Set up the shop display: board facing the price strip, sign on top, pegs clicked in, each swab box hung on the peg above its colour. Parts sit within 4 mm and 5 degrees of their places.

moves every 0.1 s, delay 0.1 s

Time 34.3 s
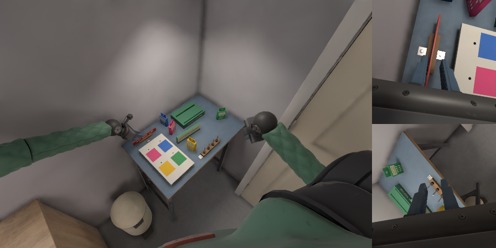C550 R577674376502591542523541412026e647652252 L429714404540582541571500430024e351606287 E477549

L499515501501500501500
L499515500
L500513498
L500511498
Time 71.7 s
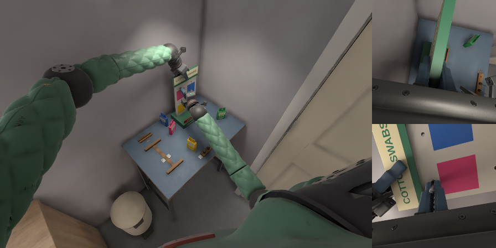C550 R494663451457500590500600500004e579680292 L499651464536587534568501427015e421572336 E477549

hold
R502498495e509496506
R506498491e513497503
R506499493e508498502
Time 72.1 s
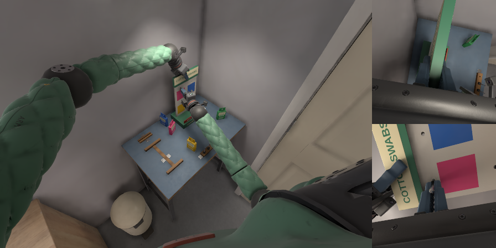C550 R495663450457500590500600500004e581680292 L500651464536587534568500427015e421572336 E477549

R502499497e500499503
Re497499505
hold
hold
R499498502500501500500
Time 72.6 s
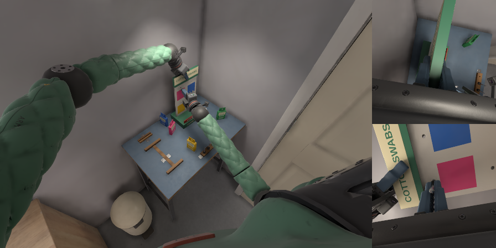C550 R496663449457500590500600500004e583679291 L499651464536587534568500427015e421572336 E477549

R499498504500502500500
R498498505500502500500
R496498504
R495498504
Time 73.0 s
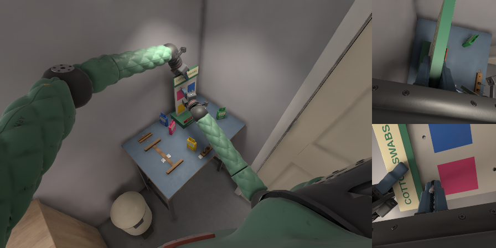C550 R495663451458500591500600500004e580680291 L499651464536587534568500427015e421572336 E477549

R495498504
R494498505
R494498507
R493498508
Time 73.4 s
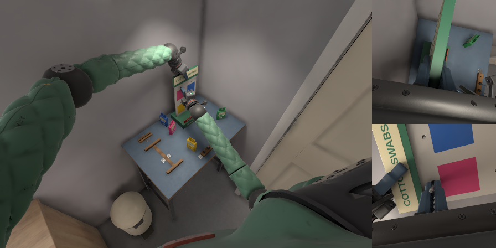C550 R494663452459500591500600500004e578680292 L499651464535587534568501427015e421572336 E477549

R493498508
R493498508
R494498507
R497498503
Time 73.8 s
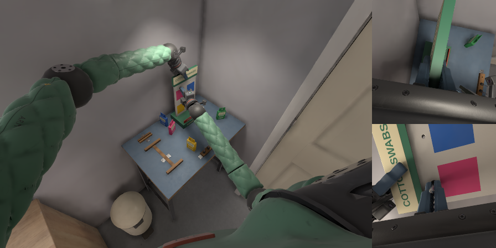C550 R493663454459500591500600500004e576680294 L498651465535587535568502427015e421572336 E477549

R501498498
R502498496
R502498495
R501498496
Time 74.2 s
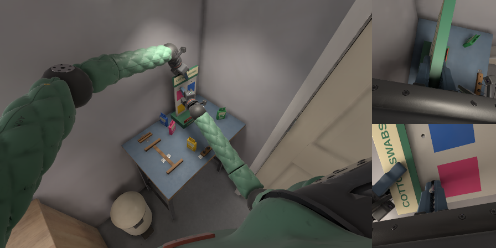C550 R494663453459500591500600500004e577680293 L499651464536587534568500427015e421572336 E477549

hold
R500498497
hold
R500498497500500500518
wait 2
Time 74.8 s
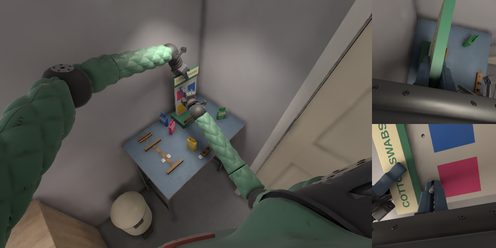C550 R494663453459501591500600499004e578680292 L500651464536587534568500427015e421572336 E477549

hold
hold
hold
R500499497
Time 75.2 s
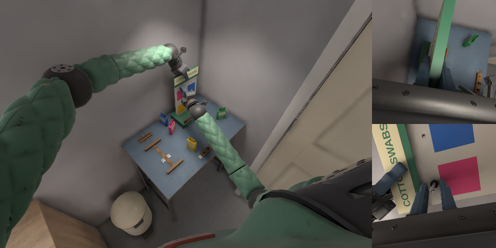C550 R494663452459501591500600499022e578680292 L500651464536587534568500427015e421572336 E477549

R505499487
R510499476500500499500
R512500471498501497500
R512501473495502495500
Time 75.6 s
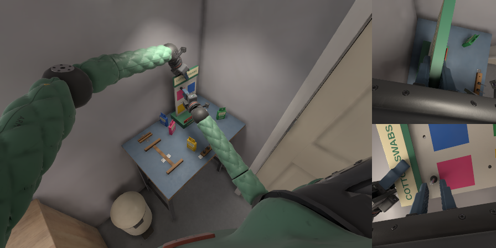C550 R497663445459502591501600499022e581681287 L500651464536587534568500427015e421572336 E477549

R514506475492503491500
R515511476489504487500
R516515477488504486500e527491502
R517517478487503486500e529490506
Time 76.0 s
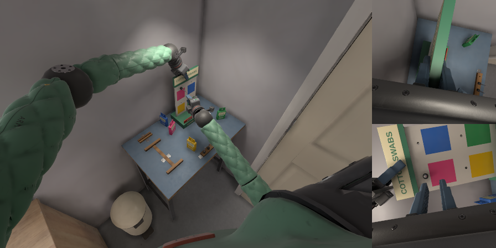C550 R503667435465520592516598485022e589681281 L499651464536587534568500427015e421572336 E477549

R519519479486503486500e527490508
R518519479486502486500
R519519479486502486500
R519520478486501486500
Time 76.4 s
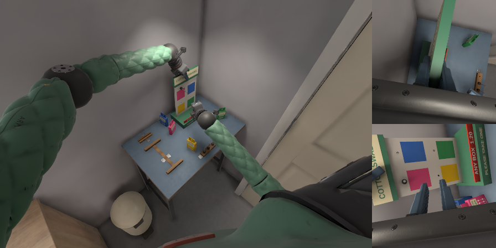C550 R512675426475544586534587466022e601676282 L499651464536587534568500427015e421572336 E477549

R519519478486501486500
R520519479486501486500e517488513
R519519479485500487500
R520518479485500488500
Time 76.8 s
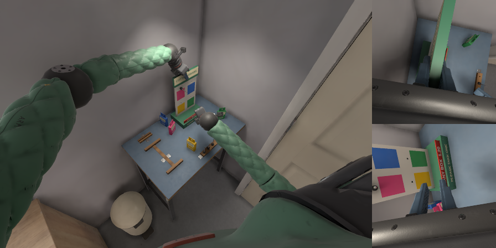C550 R520685417488565575550570449022e610673284 L499651464536587534568500427015e421572336 E477549

R520518478485500488500
R519518477484499488500e510491513
R519518477483499488500e510491515
R520518478484499488500
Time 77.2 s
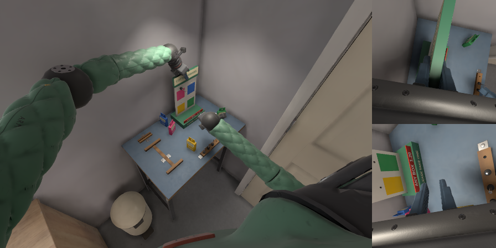C550 R529693408500581559561546436022e616668287 L499651464536587534568500427015e421572336 E477549

R519519478484498489500
R518519478483498489500
R516518479483498490500
R514518481485498491500
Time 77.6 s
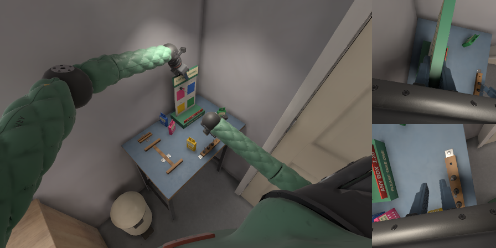C550 R537702399514592537569518430022e620665290 L499651464536587534568500427015e421572336 E477549

R510515486488499493500
R505511492491500495500
R502505496495500498500e496499510
hold
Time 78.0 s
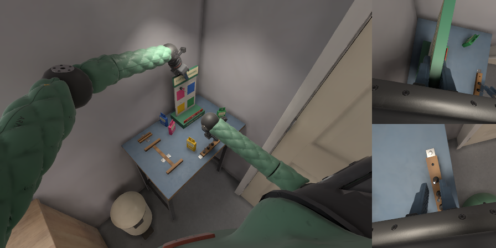C550 R541708394522595522571500429022e619665293 L499651464536587534568500427015e421572336 E477549

hold
hold
R500510500
R500521501501499499500
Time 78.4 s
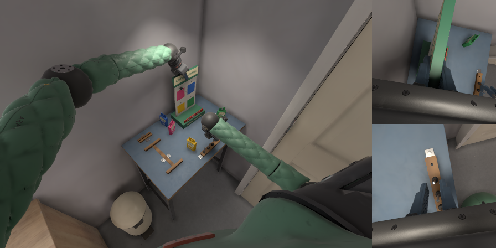C550 R541709394522595522571500429022e619664294 L499651464536587534568500427015e421572336 E477549

R500525501
R500523500
R500519499
R500516499
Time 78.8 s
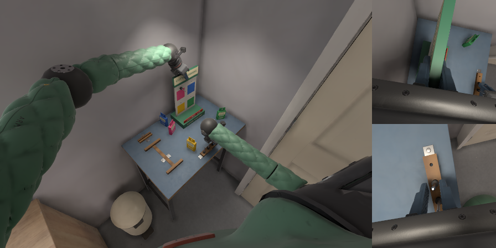C550 R542720395523595523571500430022e618666292 L499651464536587534568500427015e421572336 E477549

R499509499
hold
hold
R500498499500500500478
hold
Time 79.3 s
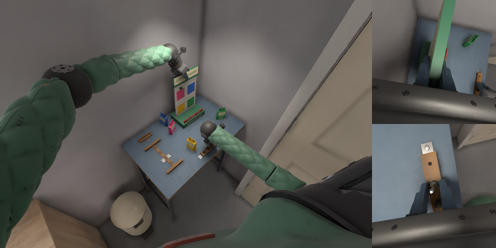C550 R542723395522595523571500430022e617667291 L499651464536587534568500427015e421572336 E477549

hold
hold
hold
hold
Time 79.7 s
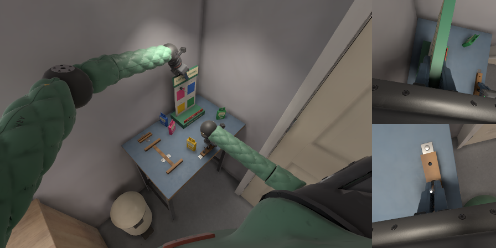C550 R542723395522595523571500430004e617667291 L499651464536587534568500427015e421572336 E477549

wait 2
R500493500
R499485501501500501500e501497506
R497481506505501503500e502497504
R494480513510501505500e501499501
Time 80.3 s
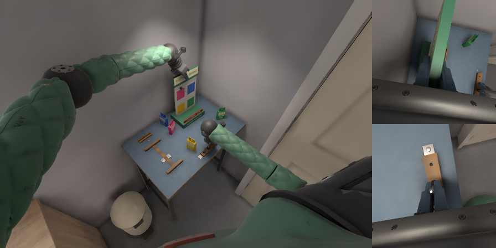C550 R541719395521595524571502430004e618666292 L499651464536587534568500427015e421572336 E477549

R492480521513502507500e498501500
R490477527516502509500e496502501
R488476530517502510500e495502501
R488476531517501510500
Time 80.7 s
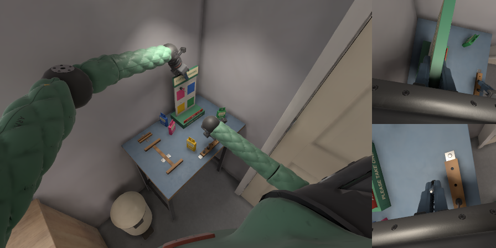C550 R538711405512590542568524430004e618666291 L499651464536587534568500427015e421572336 E477549

R488476531516501511500
R489475530516501511500
R489474531516501512500
R489474530516501512500e491504503
